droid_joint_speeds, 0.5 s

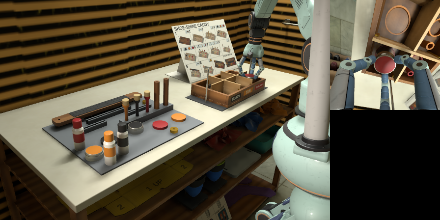R joints 40 37 95 8 42 -35, 396 -343 80, 1 0 -100, 98 -17 1, 47, tips 0 -32 146, 27 16 146, -27 16 146. Torso joints 271. Base. Camera -285 911 527, 64 -64 -43, -70 -71 2

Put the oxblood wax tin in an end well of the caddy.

[-0.01, 0.02, 0.00, 0.00, -0.03, 0.00, 0.77, 0.000, 0.000, 0.000, 0.000, 0.000, 0.000, 0.000, 0.000, 0.000, 0.000, 0.000, 0.000, 0.000]
